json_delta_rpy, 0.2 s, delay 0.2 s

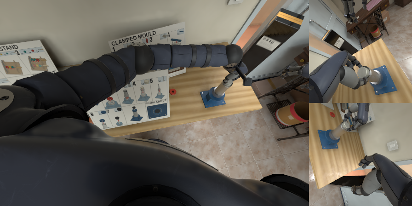R 579 -462 263, 30 -13 -95, 42 91 1, 65, tips 15 7 124, 23 87 125, 6 87 125, -10 40 66, -21 40 60. L 538 -223 205, 0 0 -100, -62 79 0, 19, tips 16 -24 125, 15 -69 126, 6 -45 63, -10 -43 56, -22 -41 51. Base. Head 18 68. Camera 104 17 758, 36 12 -93, 31 -95 0

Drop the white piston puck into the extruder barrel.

{"left": {"grip": 0.27, "thumb": {"thumb_x": 0.1, "thumb_y": 3.5, "thumb_z": 0.1}, "index": {"index_x": -0.5, "index_y": -3.5, "index_z": 0.1}}}
